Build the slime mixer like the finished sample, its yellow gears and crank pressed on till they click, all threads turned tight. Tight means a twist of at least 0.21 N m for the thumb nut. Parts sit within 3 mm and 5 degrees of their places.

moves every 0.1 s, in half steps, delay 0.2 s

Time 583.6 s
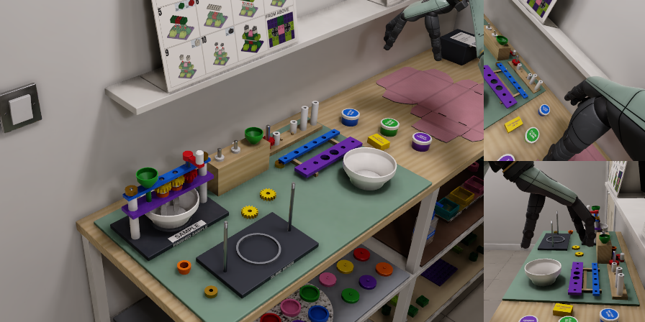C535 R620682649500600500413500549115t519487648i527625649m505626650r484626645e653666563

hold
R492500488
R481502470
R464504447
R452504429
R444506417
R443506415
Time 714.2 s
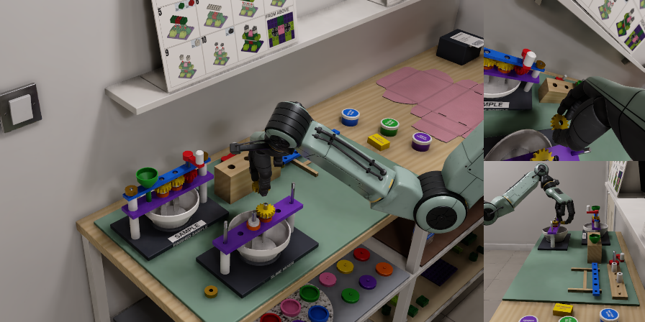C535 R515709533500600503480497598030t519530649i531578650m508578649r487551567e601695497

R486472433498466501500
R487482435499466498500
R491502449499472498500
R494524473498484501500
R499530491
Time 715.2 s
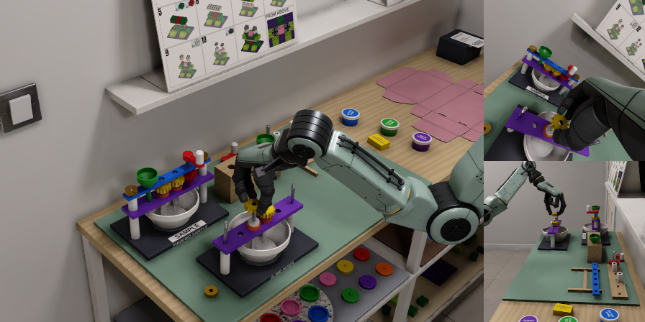C535 R511706512499600502445497584030t519530649i531578650m508578649r487551567e604696492

R501504502497506499500
R501506502496510500500
R501508502496512500500
R501510502496510500500
R501512502498506501500
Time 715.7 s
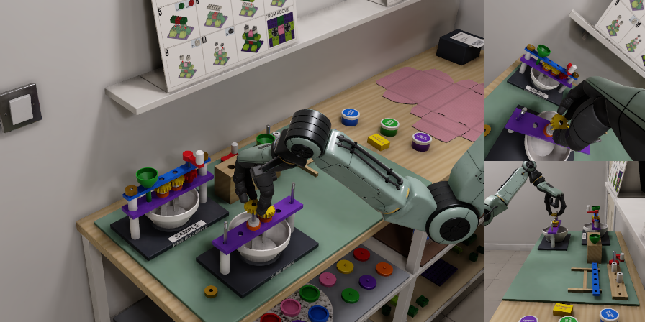C535 R511708513498600500450499587030t519530649i531578650m508578649r487551567e604696492

R501514502500504500500
R502514499
R500512500
R500506500
hold
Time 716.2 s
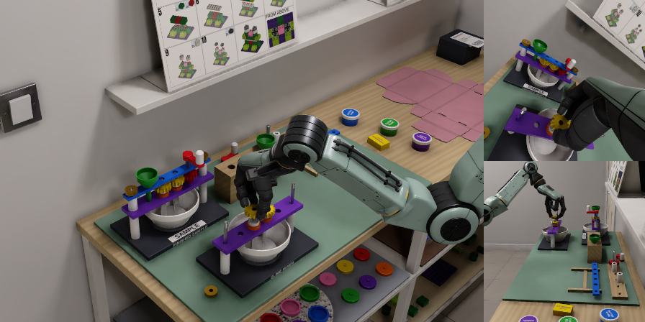C535 R511711513498600498454500589029t519530649i531578650m508578649r487551567e605697492

hold
R500506500
R500514500
R500518500
R500516500
hold
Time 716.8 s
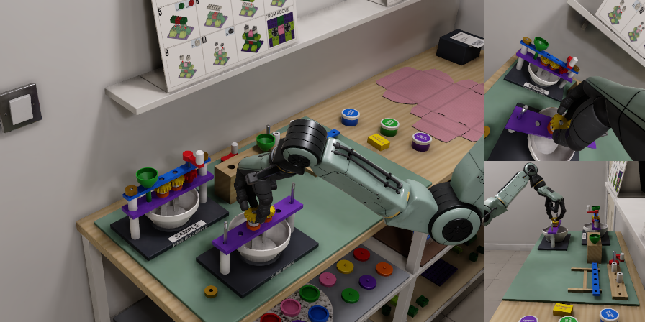C535 R511713513498600498454500589029t519530649i531578650m508578649r487551567e606697493

hold
hold
Rt500506499i500497499m500498500
Rt500502500i500499500m500499500
Rt500499500i500501500m500501500
hold
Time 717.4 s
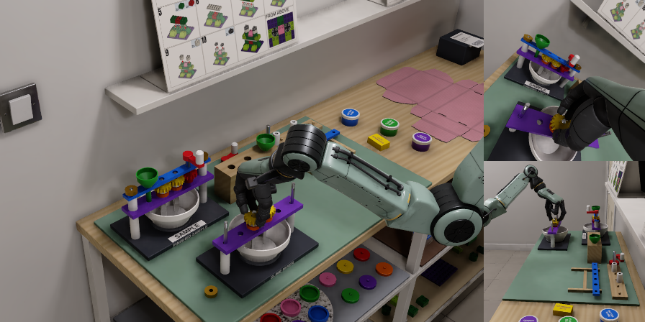C535 R511715513498600499454500589030t519529649i531578650m508578650r487551567e607697493

R500502500t500499500i500501500m500501500
Ri500501500m500501500
Rt500497500i500503500m500503500
Rt500497500i500503500m500503500
Rt500498500i500503500m500503500r500499501
Rt500501500i500502500m500502500r500498506
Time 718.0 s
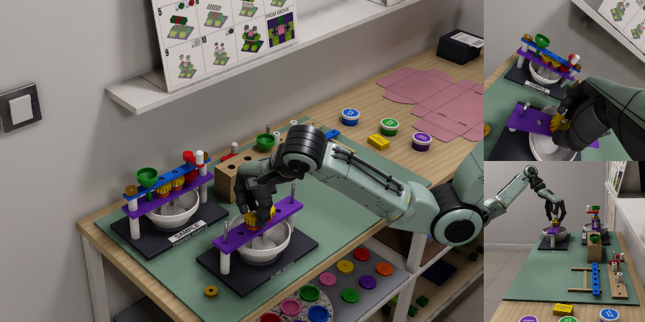C535 R511715513498600498454500589036t519526649i531581650m508581650r487551567e607697493

R500498500t500502500r500497508
R501492497503500501500t500503500m500501500r500498508
R501486494504500500500r500499506
R503482493506500498500r500500504
R501484494506500498500
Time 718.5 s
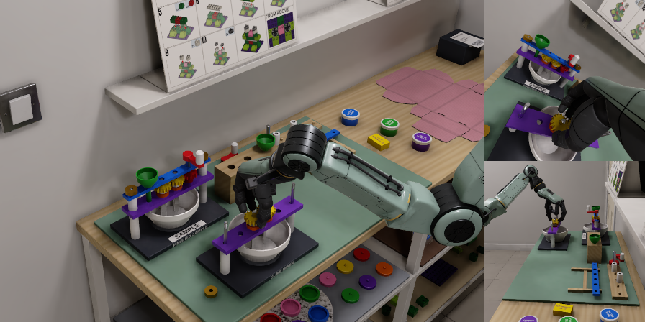C535 R511714513498600500454499589037t519527649i531584650m508584650r487548576e606697492

R500490496
Rr500500501
hold
hold
Rt500505500i500496500m500497500
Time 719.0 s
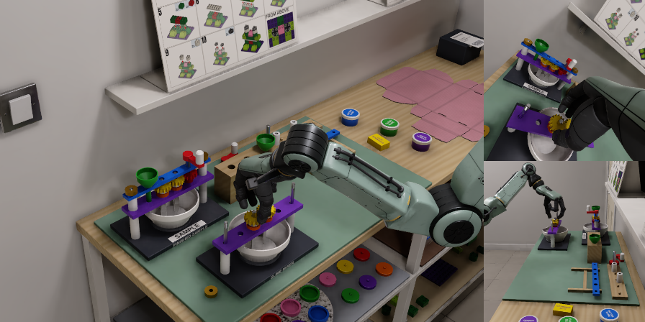C535 R512711512499600503454497589037t519528649i531584650m508584650r487548580e605697491

Rt500509500i500492500m500493500
Rt500511500i500489500m500490500
Rm500489500
Rt500505500i500494500m500495500
Rt500504500i500496500m500495500
Rt500505498i499497499m500499499r500500499
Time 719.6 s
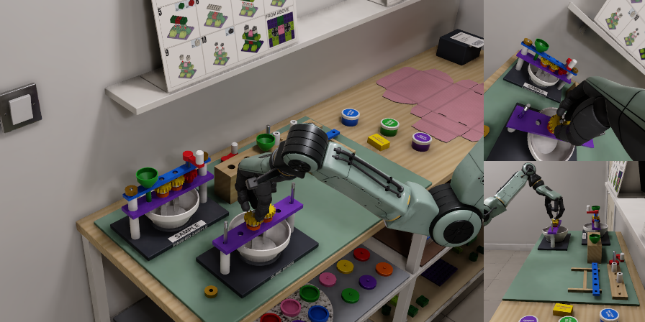C535 R512711512499600503454497589014t519539649i531573650m508573650r487548580e605697491

R500502500t500502500i500498500m500499500r500501500
R500506500t500501500i500499500m500499500
R500512500r500500501
R500518500
R500522500
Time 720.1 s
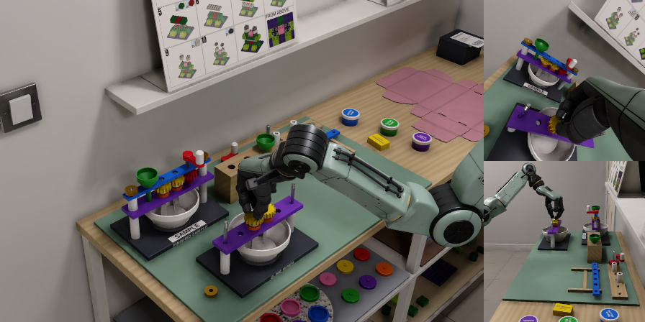C535 R512712512499600503454497589007t519543649i531569650m508570650r487549580e606697491

R502528499500500500500
R502536499i500501500
R502546499
R502552499
R502552499m500501502
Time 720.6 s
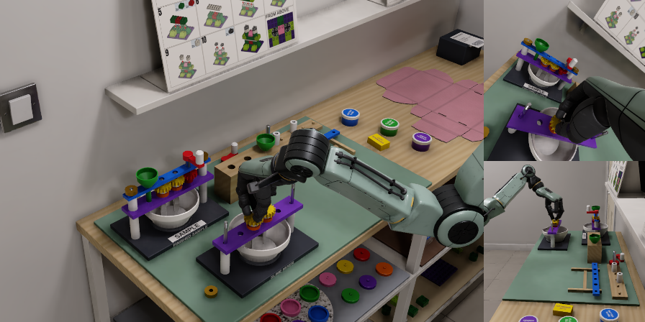C535 R511714512496600504454495589007t519543649i530568649m508569649r487548580e607697491

R502550499i500502501
R500538500t501501500m500501502
R500524500i501502501
R502508499
R502494499i501502501m500502502
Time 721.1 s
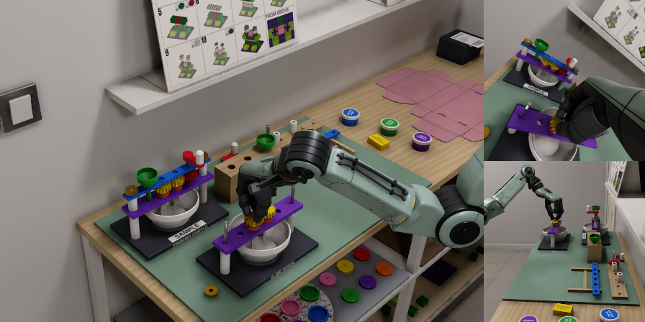C535 R511713512496600504454495589007t519543649i530568649m508568649r487548580e607697491

R502492499
hold
R501496502i500499500m500499499
Rt500499500
hold
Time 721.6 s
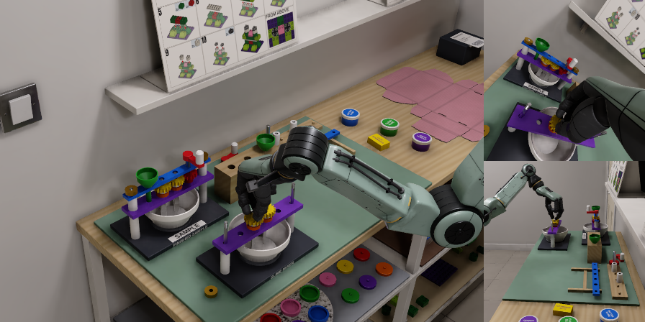C535 R512712511498600503454496589008t520544649i531570650m508570651r487548580e606697491

hold
R502488499t500497500i499503500m500503500
R501474502t500494500i499506500m500506500
R503468519t500491500i500509500m500509500
R505470542t500489500i500511500m500511500
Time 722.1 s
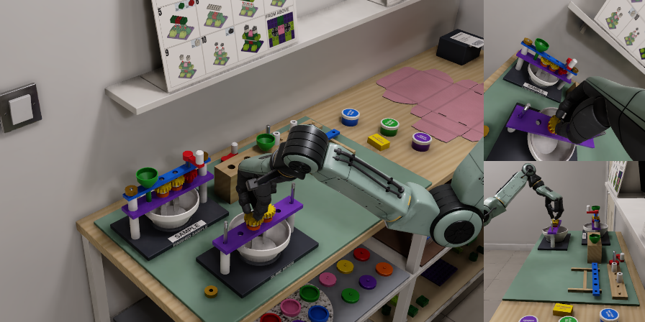C535 R512710512498600503454496589010t519542649i531571650m508571650r487548580e605696491

R509480570500498500500
R513490594500496500500
R514496603
R514496603500498500500
R514496603500498500500
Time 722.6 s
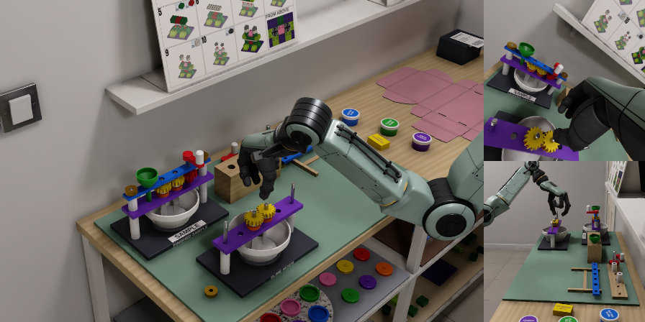C535 R514705529498600503452497588034t519530649i530583650m508583650r487548580e605696499

R515496602500498500500
R515500602500496500500
R515504605
R515508605503498501500
R515510602503498501500
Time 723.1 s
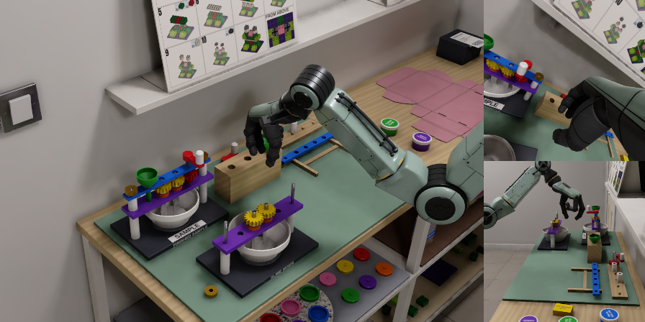C535 R518704557499600502450498586034t519530649i530583650m508583650r487548580e605695510

R514514600501498502500
R512516601501498502500
R512520601
R514522600502498499500
R514522600502496499500
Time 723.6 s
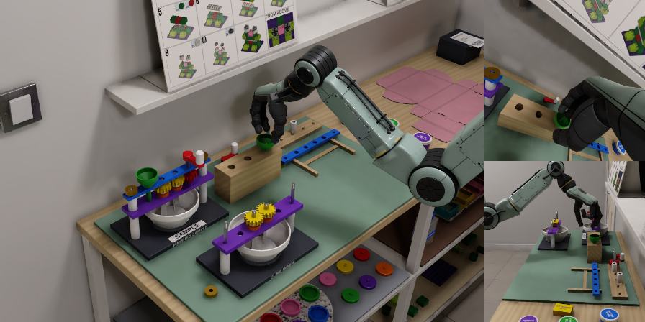C535 R522708586498600502448498585034t519530649i530583650m508583650r487548580e605693522

R511522600501496502500
R511526595
R506526587
R496528560
R488526534
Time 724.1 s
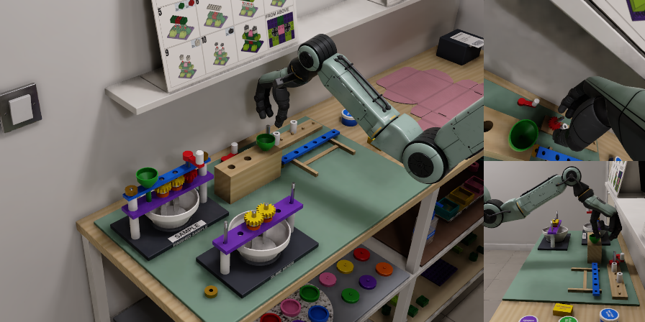C535 R525714613499600501446498584034t519530649i530583650m508583650r487548580e605687535

R489516512503498501500
R494506502
hold
hold
R499520498t500503500i500497500m500498500
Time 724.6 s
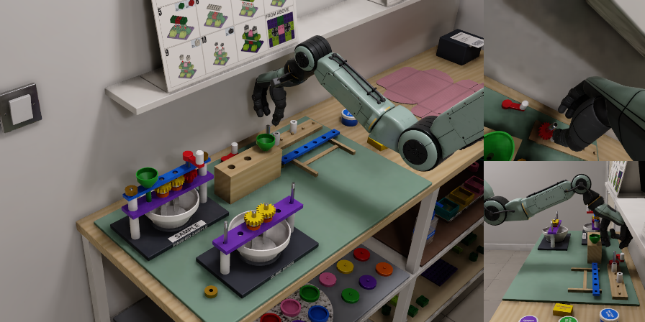C535 R524719620499600502445498583034t519530649i530583650m508583650r487548580e604686537

R497540499500502500500t500506500i500494500m500495500
R497548499t500506500i500494500m500495500
R498540501t500505500i500494500m500494500
R500524500t500504500i500494500m500494500
Rt500504500i500494500m500494500
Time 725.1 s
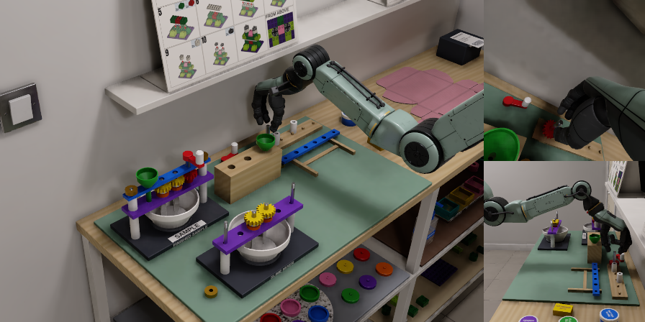C535 R523727620499600502446498584023t520535649i530577650m508578650r487548580e605687536

R502500499t500504500i500493500m500494500
Rt500504500i500493500m500494500
R500500500t500504500i500493500m500494500
Rt500505500i500493499m500494499
Rt500505500m500494499
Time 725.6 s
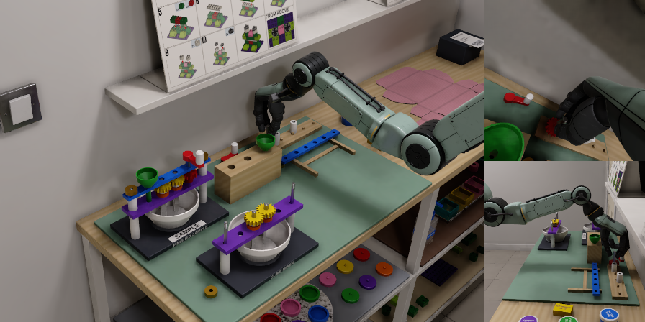C535 R523729620499600502446497584008t520541649i531567651m508569650r487548580e605687536

Rt500502499i500497499m500499499r500500499
Rt500506498i499497499m500498499r500500498
Rt501510496i499496498m500496497r500500496
hold
Rt501510497i499495498m500494497r500500496
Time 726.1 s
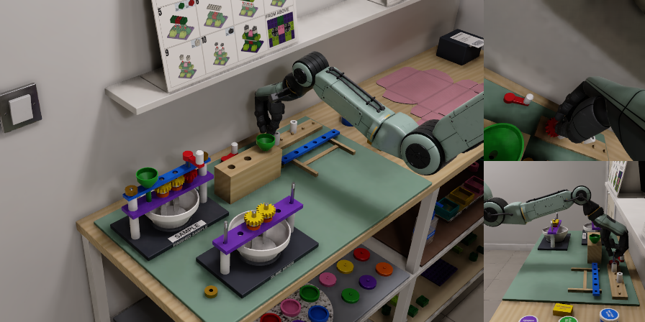C535 R523729620499600502446497584002t520543649i531563650m508566650r487548579e605687536

R500498500m499494498r500500497
R500490500r500500497
R500480500r500500497
R500472500
R503468498r500501497
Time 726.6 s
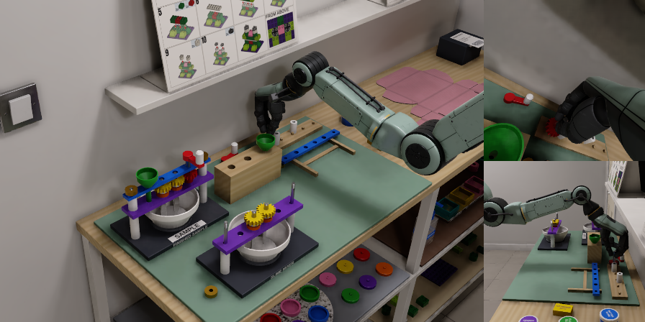C535 R523727620498600502446497584000t520545648i531562650m508565650r487548573e605687536

R517468482
R533468462r500501497
R542462443
R547456429500498500500r500501498
R544454420
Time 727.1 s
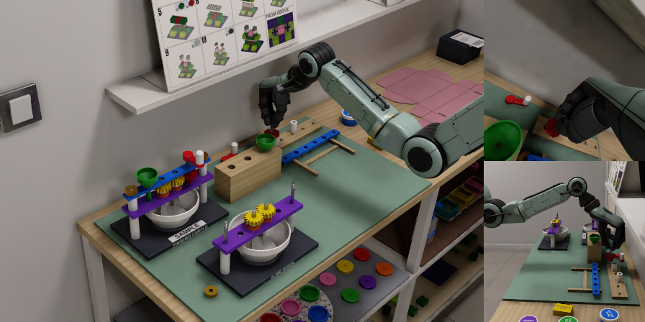C535 R528719614498600503446497584000t520545648i531562649m508565650r487550569e609691532

R533452415497498499500r499502499
R521452411496496498500
R507454407498494497500
R496456405499494498500
R486458404499494498500
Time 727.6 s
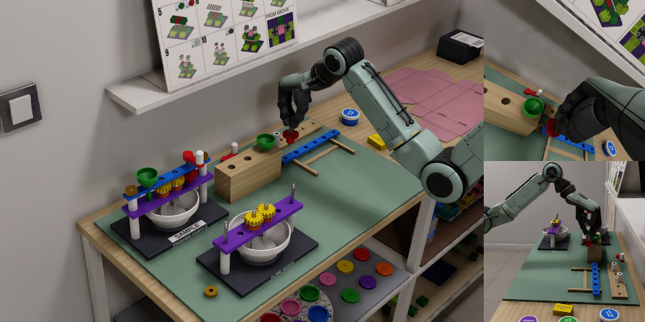C535 R537706592498600503444496583000t520545648i531562649m508565650r486552567e615697521

R481464403497494499500
R480468401497494499500
R479472400499492498500
R478476398499492498500
R478482398497492499500
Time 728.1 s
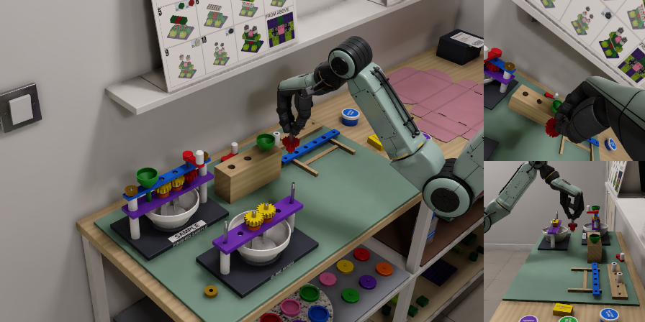C535 R533696565498600503439496579000t520545648i531562649m508565650r486552567e612698512

R478486398497494499500
R479490397499494498500
R479498400497492499500
R483522414497494499500
R487544432499496498500
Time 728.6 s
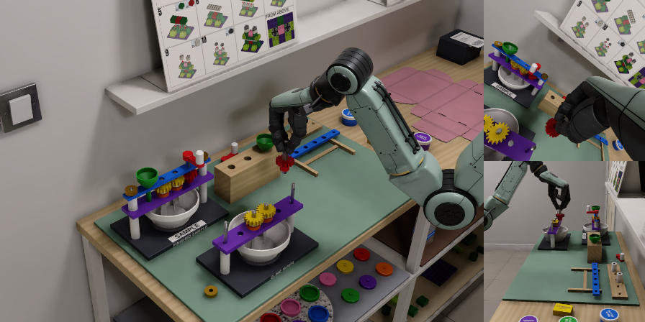C535 R527692538498600503434497575000t520545648i531562649m508565650r486552567e609698502

R492550462500496500500
R497542488
R499524498t499509497i499497499m500494497
R500506500498500501500
hold
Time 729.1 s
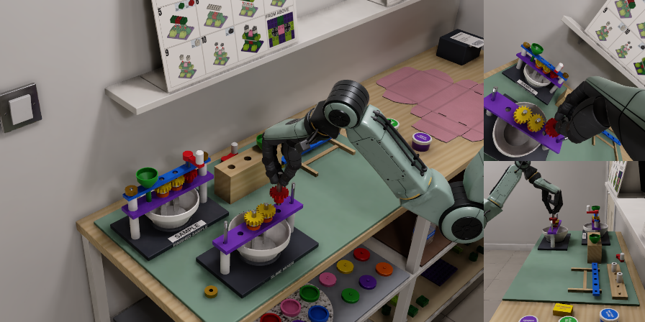C535 R525702525498600502432497573000t520545648i531562649m508565650r486552567e616701498

hold
R503502501499504503500
R507506503500508507500
R507506503500510507500
R506504501500508507500
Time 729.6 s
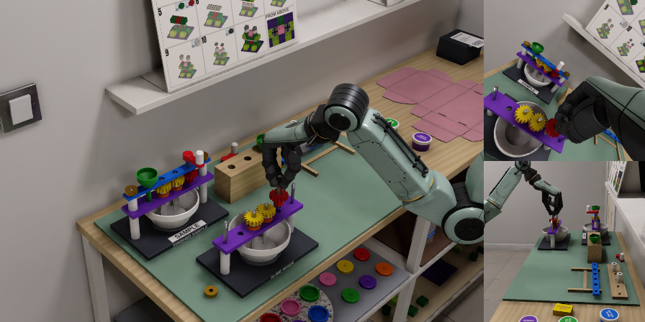C535 R525703525497600502433496575000t520545648i531562650m508565650r486552567e618701498

R504506500502508506500
R503510501502508503500
R500510500503504501500
R498510497503500498500
R497510495504500495500
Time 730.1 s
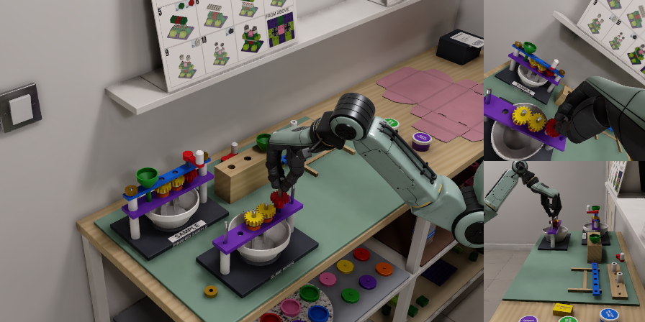C535 R526705526492600503440492579000t520545648i531562650m508565650r486552567e621702497

R496510498504500495500
R496510498504500495500
R498508497502500496500
R499504498
R500502500
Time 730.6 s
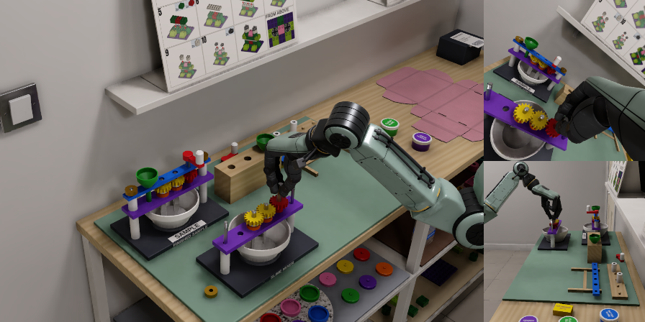C535 R525708525496600507439492579000t520545648i531562650m508565650r486552567e620702496

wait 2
Rt499504499i499499500m500497499
Rt500499500i500499500m500499500
Ri500501500m500501500
hold
Rt500499500i500502500m500502500
Ri500502500
Rt500495500i500506500m500506500r500500501
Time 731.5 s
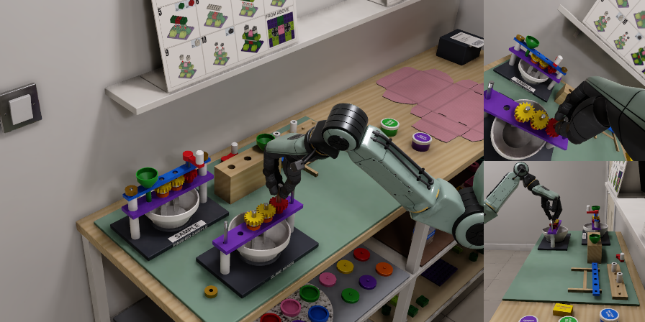C535 R525708525496600507439492579003t520543648i531563650m508566650r486552567e620702496

Rt500492500i501514500m500511500r500498505
Ri500512499r500499506
Rt499497500i499507500m500504500r500499506
Ri499501500r501499506
Rt500501500r501499505
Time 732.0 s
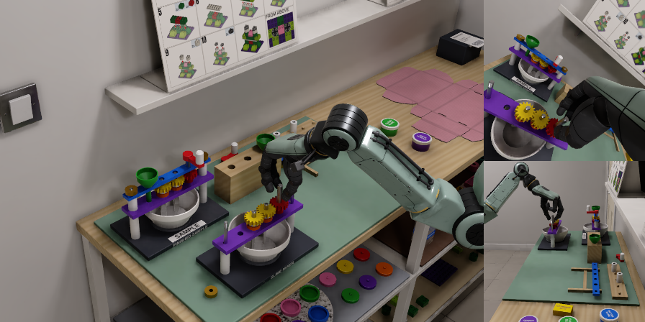C535 R525708525496600507439492579022t520535648i531577649m508577650r486550573e620702496

Rt500501500r501498505
Rr500499503
hold
hold
R500488500t500495500i500504500m500504500
R500476500t500492500i500508500m500508500
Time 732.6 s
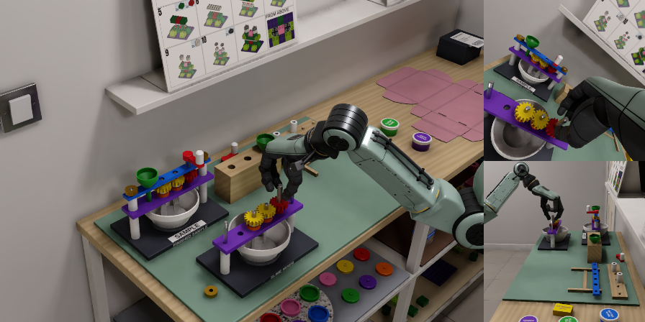C535 R525708525496600507439492579021t520536648i531576650m508576650r487548580e620702496

R500466500t500490500i500510500m500510500
R499462503
R504468521500498500500
R511480543
R516498570499496498500
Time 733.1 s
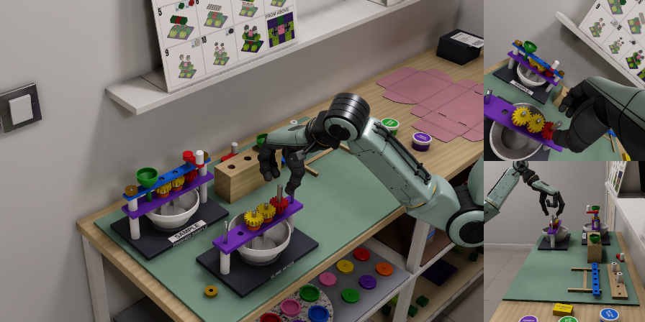C535 R525701525496600507439492579041t519526648i531586650m508586650r487548580e616701497

R520514591499494498500
R523520599499492498500
R524520601500492500500
R524520601500494500500
R523522599500494500500
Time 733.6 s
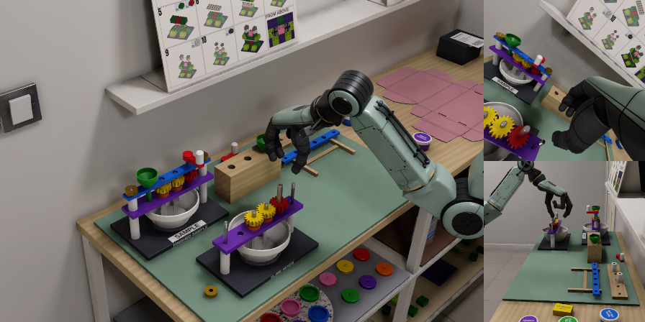C535 R530702547497600505434494575042t519526648i531587650m508587650r487548580e619701505

R521522600500494500500
R521520600500494500500
R521518600500492500500
R523520599500492500500
R523520599500494500500
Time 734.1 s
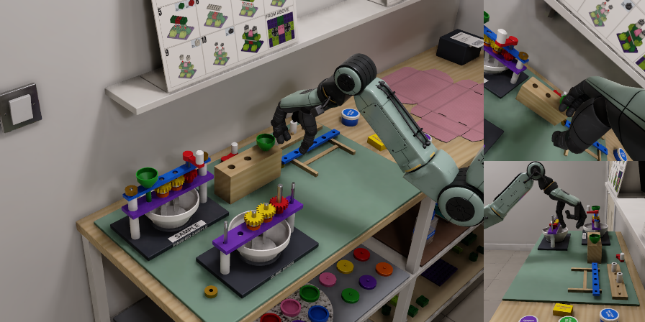C535 R537708575497600503430496571042t519526648i531587650m508587650r487548580e621700515

R523520599500494500500
R523520599500494500500
R523522599502494499500
R521520600503494501500
R521520600500494500500
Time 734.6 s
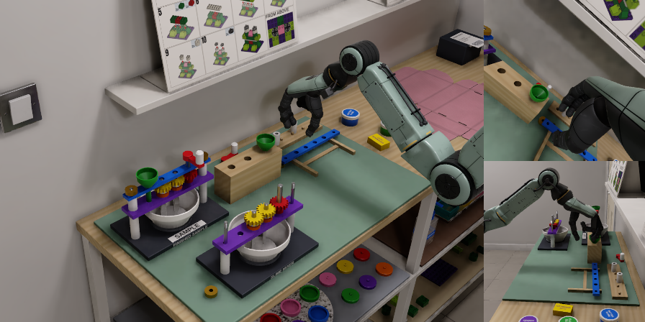C535 R543714603498600502425497566042t519526648i531587650m508587650r487548580e620696528

R520522599500494500500
R515524597500494500500
R499532591502494499500
R481538578
R473536555
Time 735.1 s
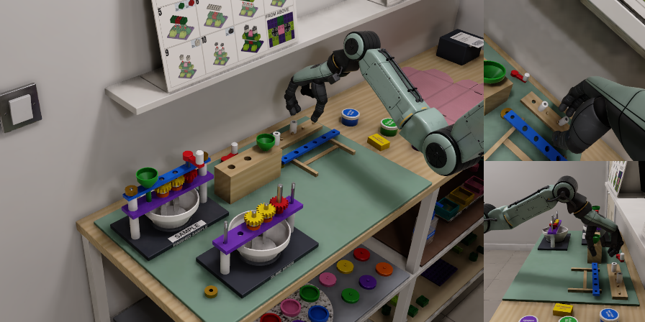C535 R548720630498600501421498561042t519526648i531587650m508587650r487548580e617687546

R473526532
R483512511501500502500
R493502500
hold
hold
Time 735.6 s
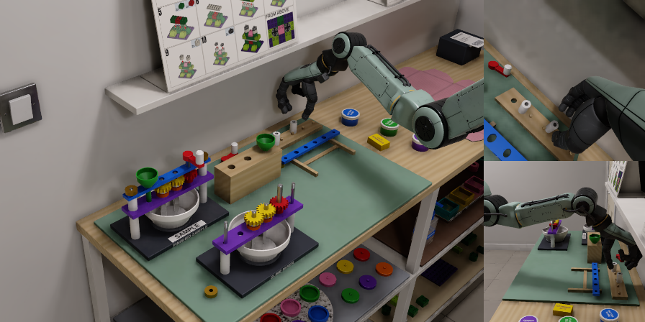C535 R543727641498600501420498560042t519526648i531587650m508587650r487548580e614681552

hold
hold
hold
hold
hold
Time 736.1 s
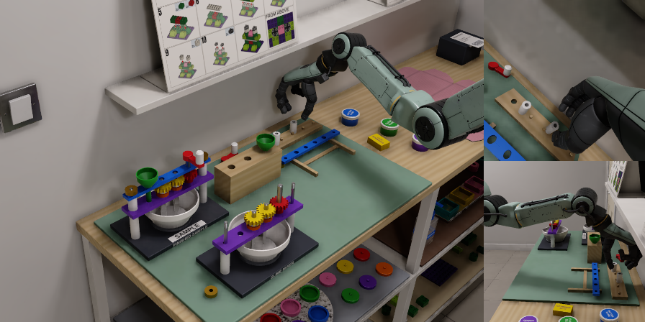C535 R543727641498600501420497560042t519526648i531587650m508587650r487548580e614682552

R498514501t500504500i500498500m500496500
R498528501502498499500t500505500i500496500m500495500
R498534501t500505500m500495500
R500536500t500504500i500496500m500495500
R500530500t500503500i500496500m500495500
R500524500t500503500m500495500
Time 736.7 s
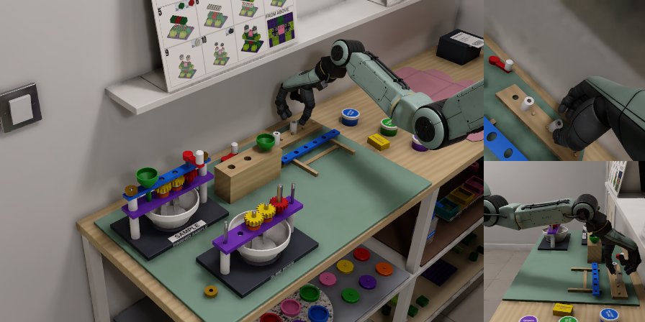C535 R543734641498600502420497559032t520531648i531583650m508581650r487548580e614682552

R500514500t500503500i500496500m500495500
Rt500503500i500496500m500495500
Rt500504500m500495500
Ri500496500m500495500
Rt500504500i500496500m500495500
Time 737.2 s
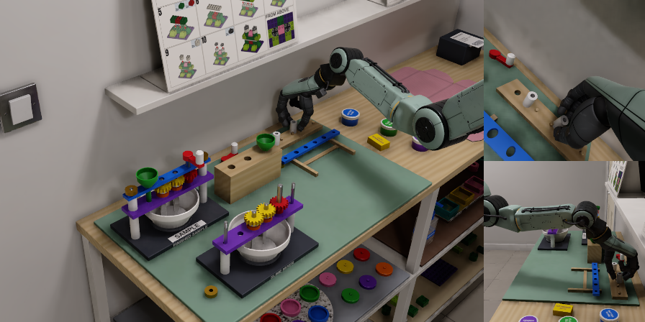C535 R543737641498600502420497559020t520536648i531577650m508573650r487548580e614682551

Rt500504500i500496500m500495500
Rt500499500i500496500m500499499
Ri500496500m500500499
Ri500496500
Ri500496500
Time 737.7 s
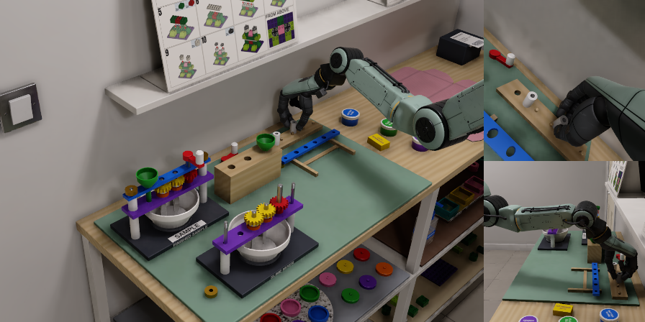C535 R543737641498600502420497559015t520537649i531571650m508569650r487548580e614682551

Rt500505499i500500499m500499499
Rt500509498i499499499m500497499r500500497
Rt500507498m500498499r500500496
hold
R499492498t501506499i499496499m500496499r500500496
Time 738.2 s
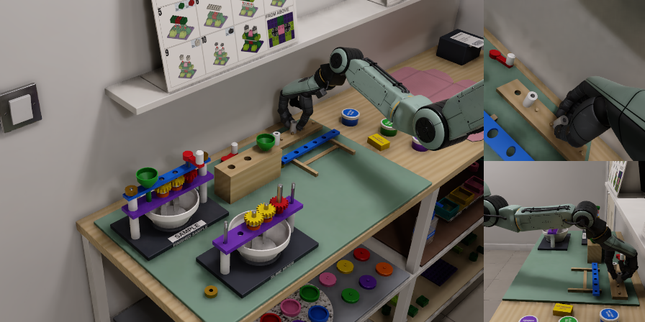C535 R543737641498600502420497559012t519539648i531571650m508569649r487548577e614682551

R499478498t501507499i499495499
R502468489r500500497
R504462469r500501497
R503462441t501508498m500496498r500501497
R497462417t501510497i499495498r500501497
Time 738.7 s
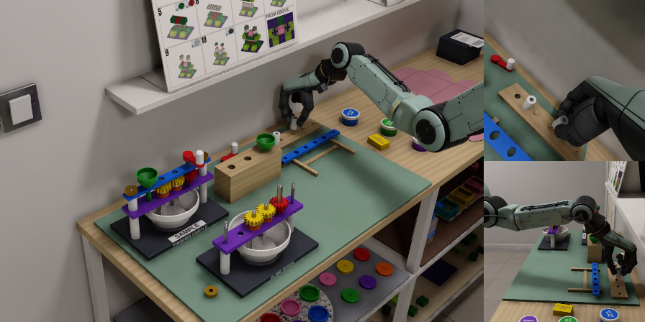C535 R543731638498600502420497559011t519539649i530570650m508568650r487549572e615684549

R490464399t502511497m500495498r500501497
R488466396i499494498
R486466397r500501498
R488466399r500502499
R488466396
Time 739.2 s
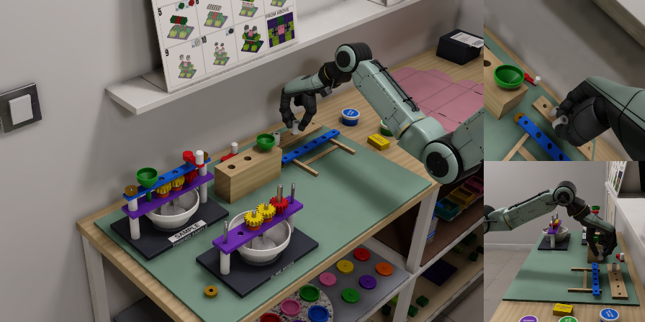C535 R541721612498600503420496560011t520539648i530570650m508568649r487550568e618694532

R490466395
R488464396
R488464396
R488466396
R488466396
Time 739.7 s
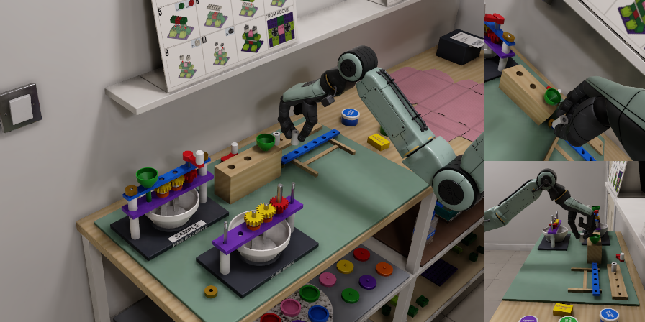C535 R538712584498600503420497560011t520539648i530570650m508568649r487552568e621699518

R488466396
R488464396
R488464396
R486464397
R488468399
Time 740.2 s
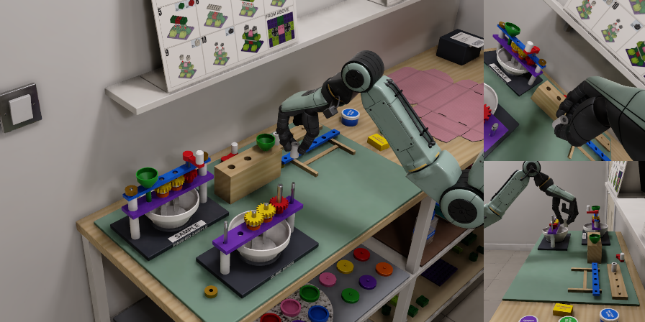C535 R535702556498600503420496560011t520539648i530570650m508568649r487552568e621701509

R489470400
R492486420
R494514454m499495497
R496524483
R498514497t501509498i499495498m500496498
